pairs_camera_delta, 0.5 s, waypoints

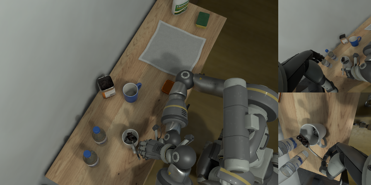R -16 282 1336, -93 38 0, 11 26 96, 0, tips 15 32 91, 17 42 91, 6 38 53, -9 36 47, -18 35 43. L 58 214 1081, 0 38 92, 88 44 -18, 81, tips 13 10 103, 18 -89 104, 3 -90 105, -11 -90 102, -24 -88 86. Camera 1470, 0 -38 -92

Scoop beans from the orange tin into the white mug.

R: position x=-3 y=-12 z=-13 rotation rx=-20.1 ry=+7.0 rz=-3.3 grip=+1 thumb thumb_x=+1 thumb_y=+11 thumb_z=-6 index index_x=+2 index_y=-11 index_z=-8 middle middle_x=+0 middle_y=+0 middle_z=+0 ring ring_x=+0 ring_y=-1 ring_z=+0 little little_x=+0 little_y=+0 little_z=+0 | L: position x=+0 y=+0 z=+0
